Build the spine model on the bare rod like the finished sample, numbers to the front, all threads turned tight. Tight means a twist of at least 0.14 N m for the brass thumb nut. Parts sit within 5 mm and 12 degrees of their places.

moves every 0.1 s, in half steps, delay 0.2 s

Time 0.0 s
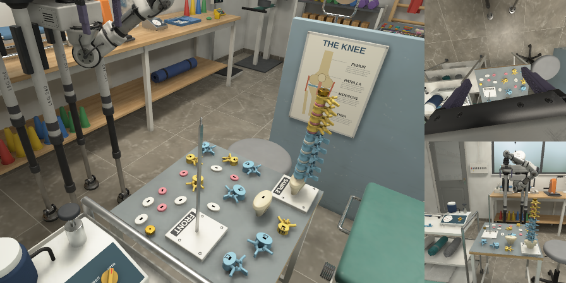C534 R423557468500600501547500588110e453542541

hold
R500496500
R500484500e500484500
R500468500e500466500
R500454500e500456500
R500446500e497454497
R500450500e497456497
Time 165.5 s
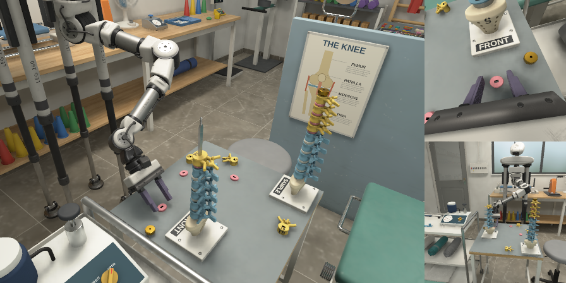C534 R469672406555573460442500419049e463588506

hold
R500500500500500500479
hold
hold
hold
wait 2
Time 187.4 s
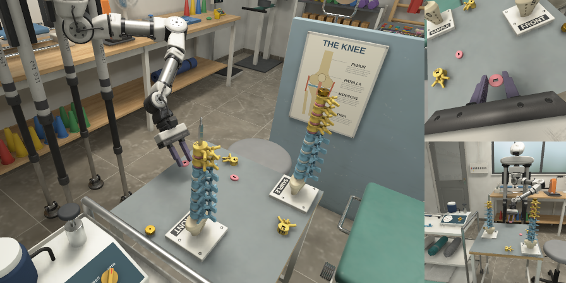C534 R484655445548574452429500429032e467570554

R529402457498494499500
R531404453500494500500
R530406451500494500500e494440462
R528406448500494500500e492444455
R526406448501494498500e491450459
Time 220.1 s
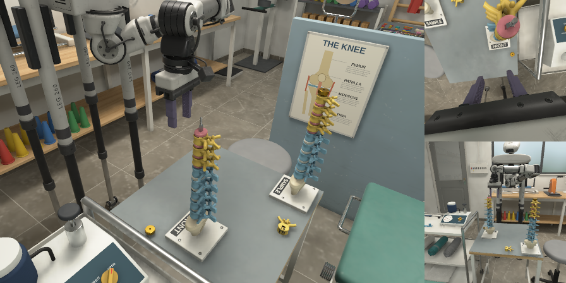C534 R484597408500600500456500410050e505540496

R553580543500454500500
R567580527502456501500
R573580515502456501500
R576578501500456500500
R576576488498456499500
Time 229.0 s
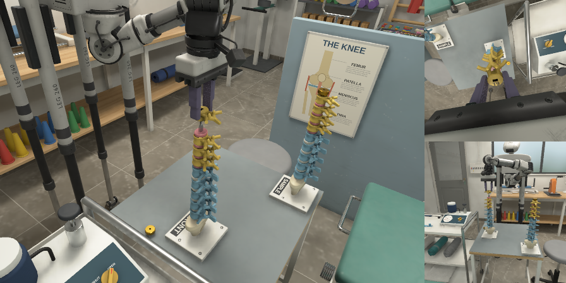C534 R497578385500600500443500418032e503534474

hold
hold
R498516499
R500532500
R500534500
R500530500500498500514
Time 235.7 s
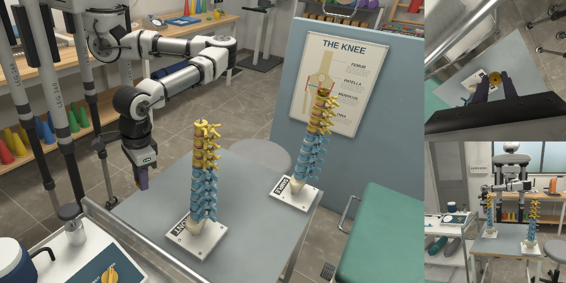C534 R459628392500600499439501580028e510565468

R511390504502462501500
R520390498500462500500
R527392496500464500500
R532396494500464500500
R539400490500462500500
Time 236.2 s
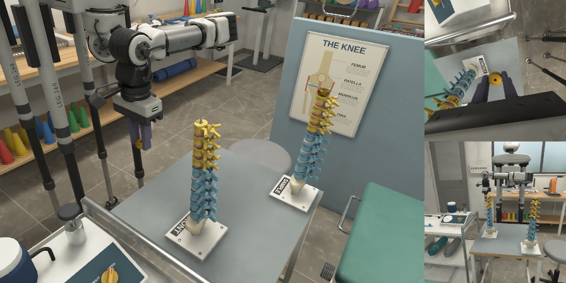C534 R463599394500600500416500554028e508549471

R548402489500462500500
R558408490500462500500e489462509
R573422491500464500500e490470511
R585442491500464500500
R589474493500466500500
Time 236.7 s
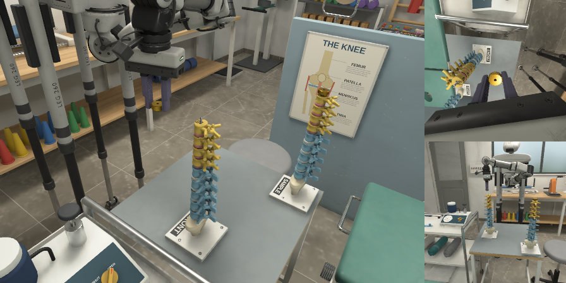C534 R477574391500600500402500522028e505537474

R584504497499470497500
R564522499499480497500
R542526500
R522518499500498500500
hold
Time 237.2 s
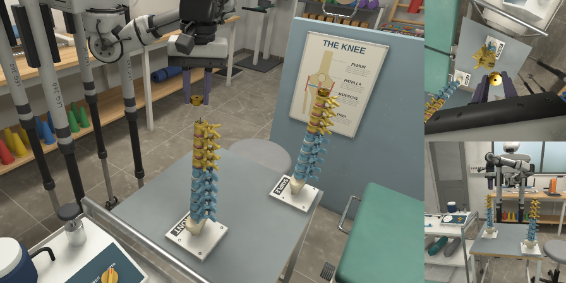C534 R495574390500600500400500500028e505538477

R500500500
hold
hold
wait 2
R501502485
R501506473
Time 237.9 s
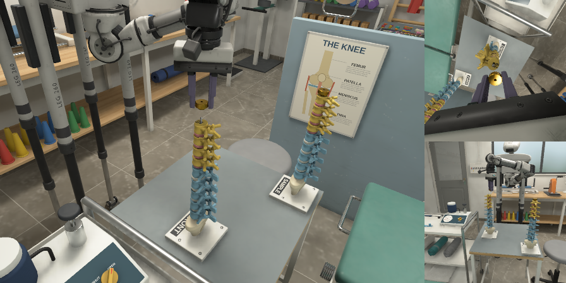C534 R496575390500600500400500500028e506538477

R500510475
R499510485
R500508494
R501508498
R500508500
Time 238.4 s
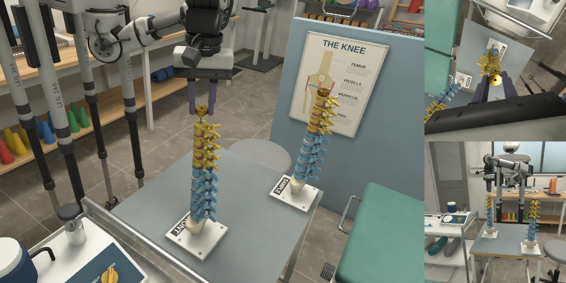C534 R496577385500600500400500500028e505539473

R500508500
hold
hold
hold
R500504500
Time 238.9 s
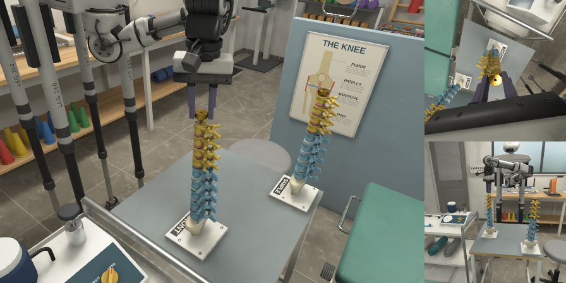C534 R496579385500600500400500500028e506540473

R500508500
R500508500
R500506500
hold
R500500500
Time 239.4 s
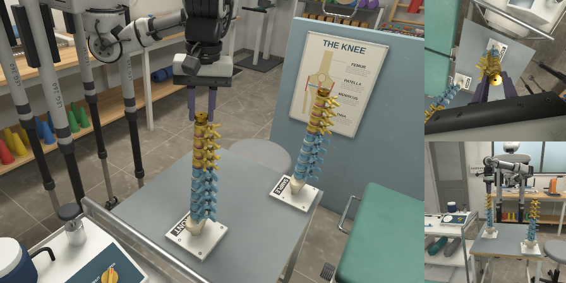C534 R496580385500600500400500500028e506540473

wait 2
R500500500500548500490
R500500500500598500500
R500500500500618500500e506518496
R500500500500618500500e501500498
R500500500501618498500
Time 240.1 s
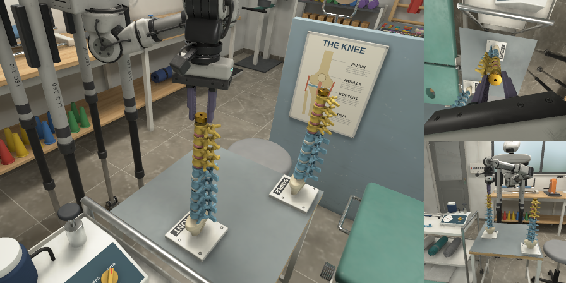C534 R496580385500600500410500544028e507544473

R500500500501618498500e499496504
R500500500501620498500e499496504
R500500500501620498500
R500500500501618498500e500498500
R500500500500618500500
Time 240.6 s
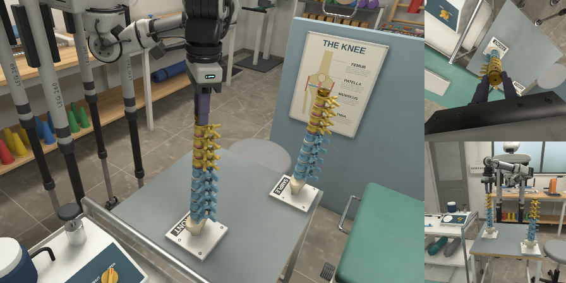C534 R496580385500600500498500600028e507544472

R500500500501620498500e499496504
R500500500501620498500e497492501
R500500500501618498500
R500502500502610501510
R500502500502572501508
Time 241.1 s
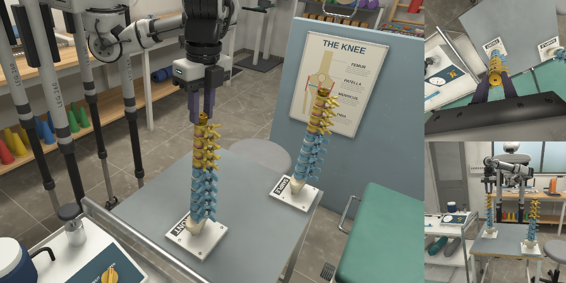C534 R496581385500600500588500548028e507544473

hold
hold
R500500500
hold
hold
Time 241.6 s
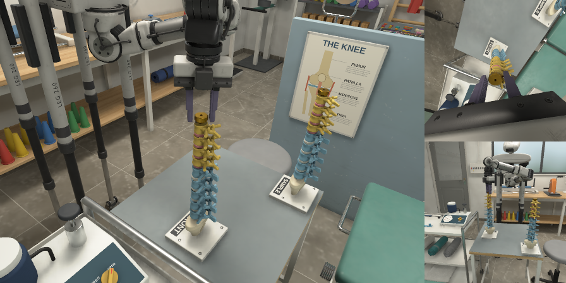C534 R496581385500600500600500508036e508546472

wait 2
R500500500500452500500
R501500498500404500500
R500500500500382500500e490466509
R500498500498382499500
R500498500498382499500
R500500500499382502500
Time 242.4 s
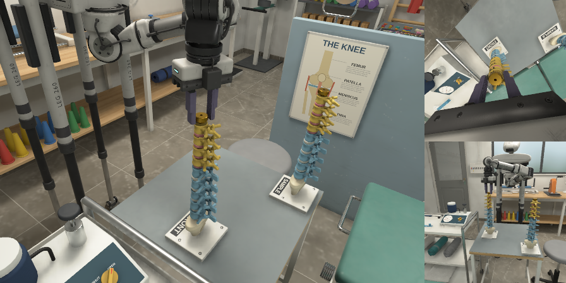C534 R496581385500600500573500568036e506540473

R502500501499380502500
R502500501500380500500e495486502
R500500500500382500500
R499500497499382502500e500500500
R500500500498382499500e502504501
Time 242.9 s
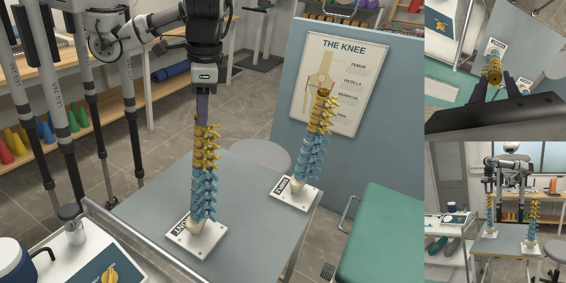C534 R497581385500600500483500599036e504535474

R500500500500382500500e502508501
R500500500500380500500e500502500
R500500500499380502500e499496502
R500500500498382499500e501500503
R500500500498382499500
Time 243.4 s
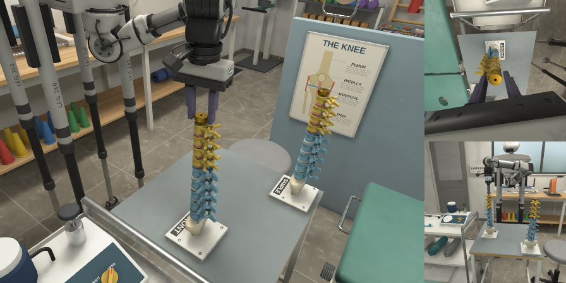C534 R496581385500600500402500520036e504535474

R500500500500382500500e500502500
R500498500499380502500e500500500
R500502500499380502500e503510497
R500500500500382500500
R500500500500382500500e501502498
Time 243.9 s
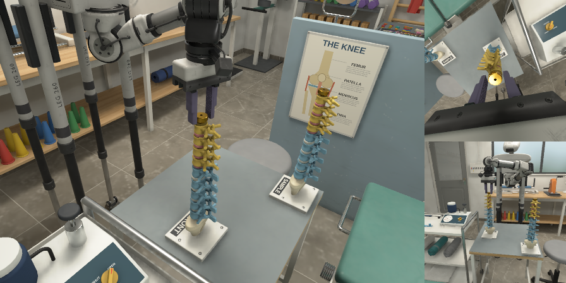C534 R496581385500600500437500422036e504535475

R500498500500380500500e500498500
R500502500499380502500e502502501
R500500500500382500500e500500500
R500500500500382500500
R500500500500390500486
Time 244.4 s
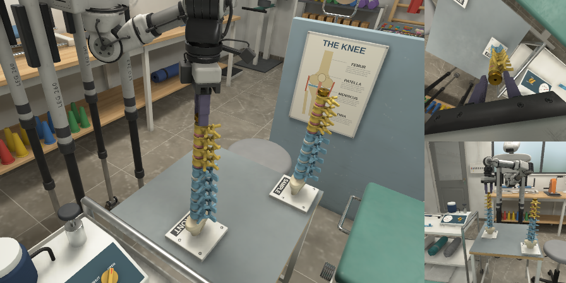C534 R496581385500600500541500409036e504535475

R500498500500430500500
R500498500500474500500
hold
hold
hold
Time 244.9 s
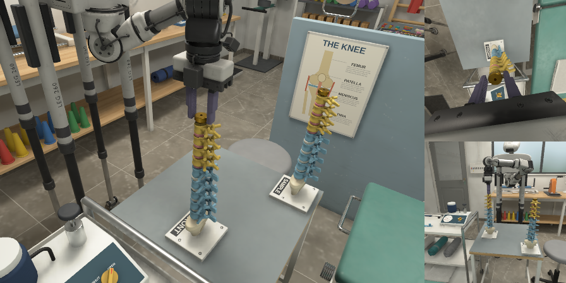C534 R496581385500600500587500451030e502530475

hold
hold
R500500500500548500490e510522495
R500502500500596500500
R500502500500616500500
R500502500500618500500
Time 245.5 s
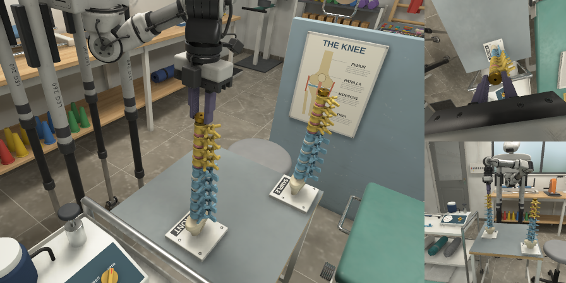C534 R496581385500600500566500425027e504534475

R500502500500618500500
R500502500501618498500
R500502500501616498500e511534493
R500502500500616500500
R500502500500618500500e501504498
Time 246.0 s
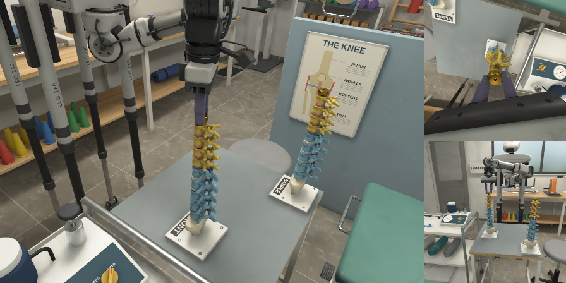C534 R496581385500600500464500407027e507542473

R500502500500618500500
R500502500501618498500e500498500
R500502500501618498500e499494502
R500502500501618498500
R500502500501618498500e500502500
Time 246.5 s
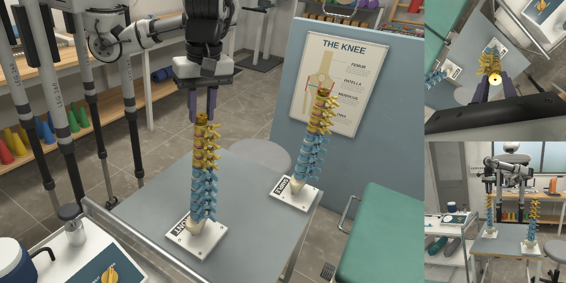C534 R496581385500600500401500488027e507543473

R500502500501618498500e498496499
R500502500501618498500
R500502500501618498500e498494499
R500502500501618498500
R500502500501618498500e501504503
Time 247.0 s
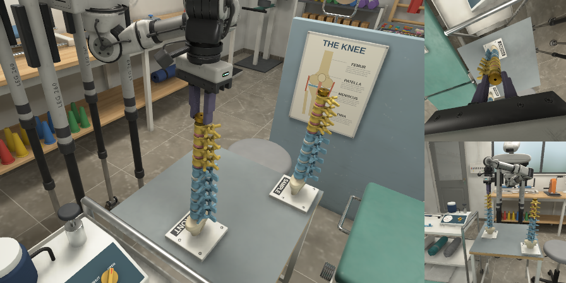C534 R496581385499600500443500582027e507544472

R500502500501618498500e499494504
R500502500500618500500
R500502500500618500500e499498502
R500502500500618500500e499494504
R500502500501618498500
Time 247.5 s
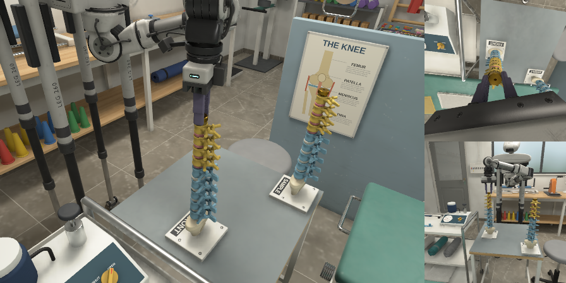C534 R496581385500600500546500589027e507544472

R500502500501618498500
R500502500500610500510
R500502500500570500508
hold
hold
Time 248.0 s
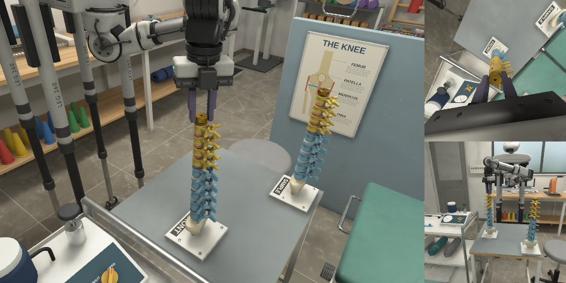C534 R496581385500600500599500515027e508547471

R500502500500500500500
hold
hold
hold
R500500500500452500500
R500500500500404500500
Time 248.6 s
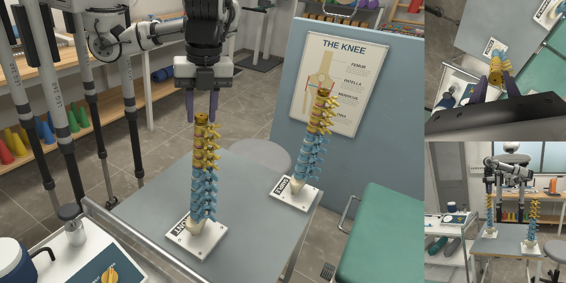C534 R496581385500600500599500513035e508548471

R500498500500384500500
R500498500500382500500
R500500500498382499500
R500500500498382499500e489466513
R500498500499382502500
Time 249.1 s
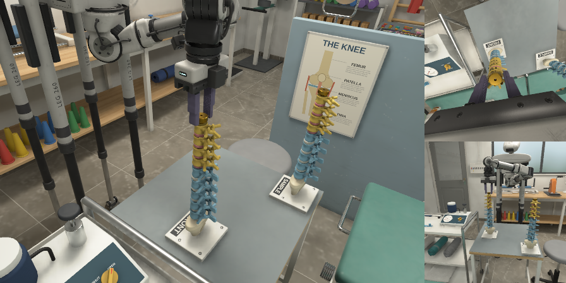C534 R496581385500600500543500590035e506541473

R500498500499382502500
R500500500500382500500e494486504
R500502500500382500500e497494501
R500500500497384501500e499498502
R500500500497384501500e501500503
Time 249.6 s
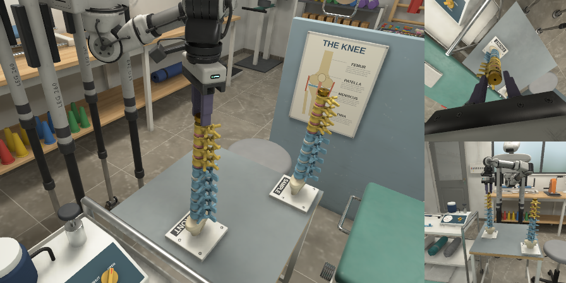C534 R496581385500600500440500580035e504535474

R500500500500382500500e497494501
R500500500500382500500e501502498
R500500500500382500500e500502500
R500500500499382502500e503508499
R500500500500382500500
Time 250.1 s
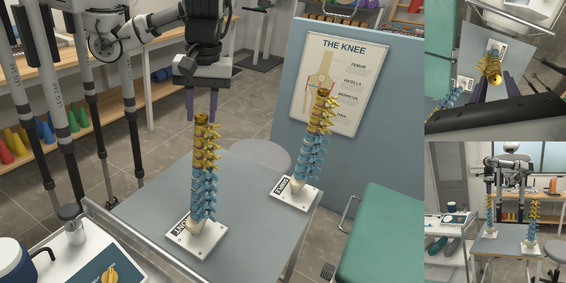C534 R496581385500600500401500485035e504535475

R500500500500382500500e501502496
R500498500498382499500e502500501
R500502500497382501500e502504501
R500500500500384500500e500500500
R500500500500384500500e498496499
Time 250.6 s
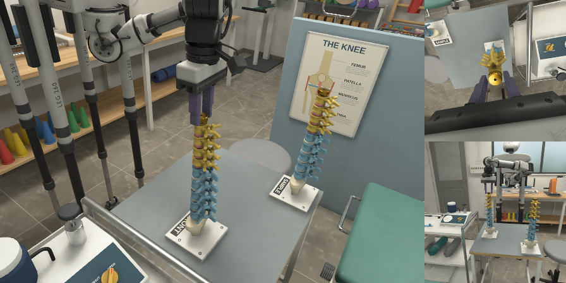C534 R496581385500600500467500405035e504535475

R498500499500382500500e500500500
R500500500499382502500
R500500500499382502500e498496499
R500500500500390500486e500500500
R500500500500430500500
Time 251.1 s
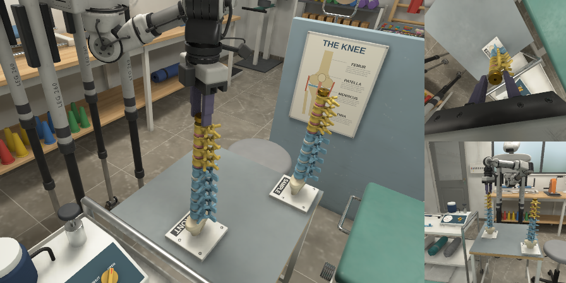C534 R496581385500600500568500427035e504534475

hold
R500500500500496500500
hold
hold
hold
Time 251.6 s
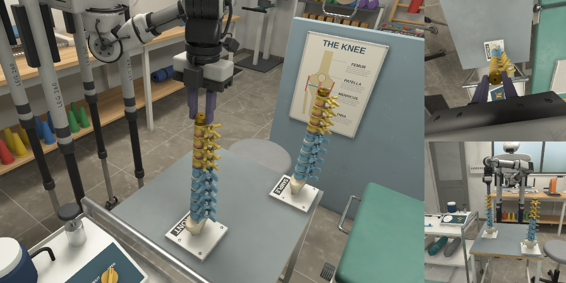C534 R496581385500600500587500451028e503533475

R500500500500500500490
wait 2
R500502500500548500500
R500502500500598500500
R500502500500618500500
R500502500500618500500e513538492
R500502500501618498500
R500502500501618498500
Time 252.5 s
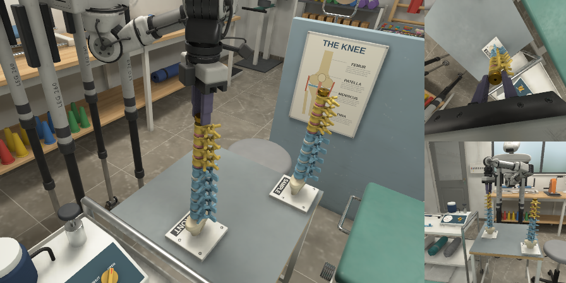C534 R496581385500600500528500404028e506540474

R500502500500618500500e506518496
R500502500500618500500e501502498
R500502500501618498500
R500502500501618498500e498496499
R500502500501620498500
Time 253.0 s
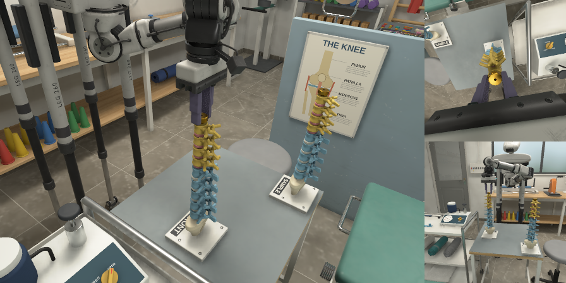C534 R496581385500600499428499430028e507544473

R500502500501620498500e503508499
R500502500501618498500e498492499
R500502500501618498500
R500502500501618498500e499498502
R500502500501618498500e498494499
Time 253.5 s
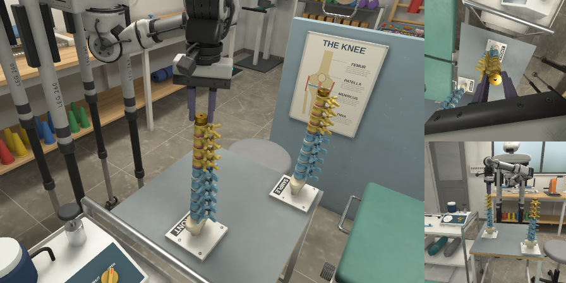C534 R496581385499600500405500532028e507544473

R500502500501618498500
R500502500501618498500e500502500
R500502500501618498500e499496502
R500502500500618500500
R500502500500620500500e499496502
